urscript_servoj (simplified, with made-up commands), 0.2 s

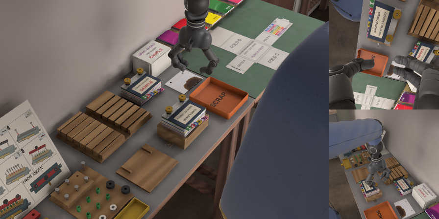R joints 99 39 -114 108 -70 1 127, 719 -216 998, 0 0 -100, 86 51 0, 45, tips 0 -35 159, 15 33 160, -15 33 160. Torso joints 839. Base. Camera -295 657 2028, 59 -44 -67, -59 -81 0
servoj([1.7343, 0.6872, -1.9981, 1.8907, -1.2283, 0.0149, 2.2191])
rq_move(179)
set_thumb([0.000, -0.035, 0.159])
set_index([0.015, 0.033, 0.160])
set_middle([-0.015, 0.033, 0.160])
set_torso([0.839])
set_base([0.000, 0.000, 0.0000])

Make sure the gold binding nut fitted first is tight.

halt
